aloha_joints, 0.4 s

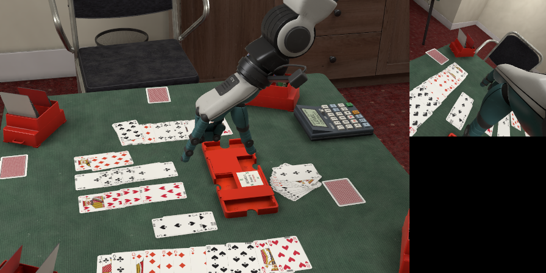R joints -27 38 -12 110 12 -6 1, 897 81 155, 4 0 -100, 99 10 4, 72, tips 15 -12 123, 15 107 123, 6 43 76, -10 40 66. Camera 1094 1007 735, -16 -85 -50, -98 19 0
[-0.463, 0.665, -0.216, 1.912, 0.215, -0.101, 0.020, 0.75, 0.015, -0.012, 0.123, 0.015, 0.107, 0.123, 0.006, 0.043, 0.076, -0.010, 0.040, 0.066]

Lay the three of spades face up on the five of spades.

[-0.521, 0.586, -0.252, 2.024, 0.231, -0.121, 0.021, 0.74, 0.015, -0.012, 0.123, 0.015, 0.106, 0.123, 0.006, 0.043, 0.075, -0.010, 0.040, 0.066]
